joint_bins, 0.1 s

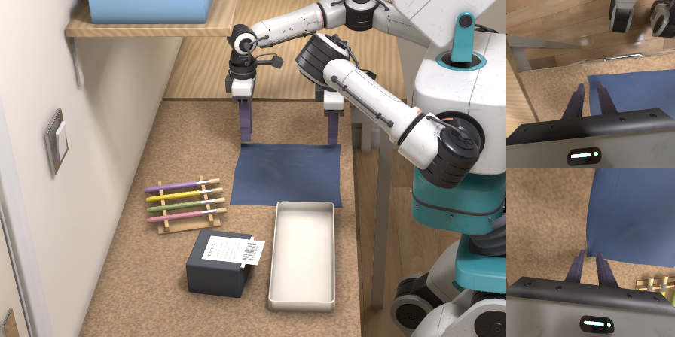R joints 101 13 -111 54 -70 82 -157, 597 -125 46, 0 0 -100, -26 97 0, 28. L joints 116 -13 -115 83 120 -53 101, 384 -178 48, 6 -21 -97, -27 94 -22, 30. Torso joints 266. Base. Camera -98 1606 1133, 31 -78 -54, -94 -34 -4

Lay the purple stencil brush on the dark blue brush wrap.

131 130 128 125 131 135 137 56 131 139 128 134 127 125 126 60 128 128 128 128
